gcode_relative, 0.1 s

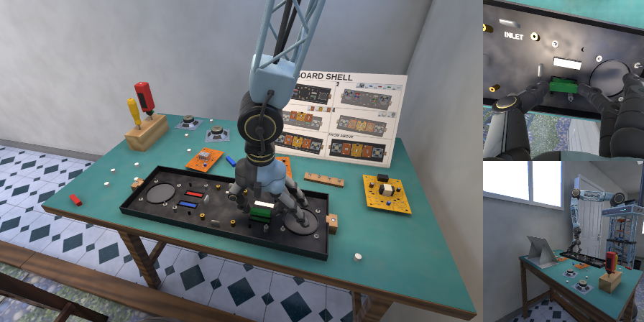R 473 -235 50, 8 3 -100, 32 -95 0, 51, tips 0 -38 176, 30 111 167, 0 36 178, -30 111 167. Base. Camera 87 -413 523, 69 41 -60, 48 -88 -4

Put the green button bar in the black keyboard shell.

G91 G1 X0.0 Y0.0 Z0.0 A0.0 B0.0 C0.0 S36.2
